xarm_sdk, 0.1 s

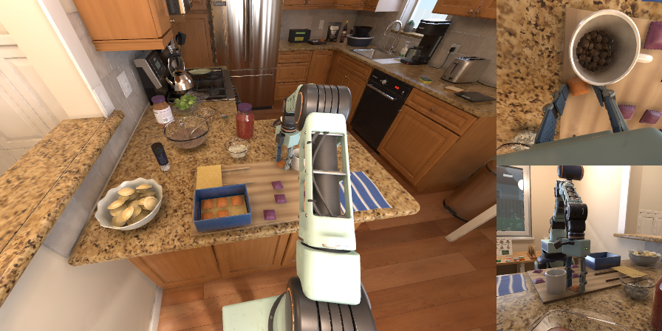R 638 -150 948, 0 1 -100, -93 -38 -1, 56. Base. Camera 1 122 1552, 72 -12 -68, -16 -99 0
arm.set_servo_cartesian([638.4, -149.9, 947.6, -179.7, 0.3, -67.9])
arm.set_gripper_position(346)
base.move(0.0, 0.0, 0.0)

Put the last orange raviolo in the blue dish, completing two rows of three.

arm.set_servo_cartesian([638.3, -149.7, 946.9, -179.7, 0.4, -67.9])
arm.set_gripper_position(248)
base.move(0.0, -0.1, 0.0)
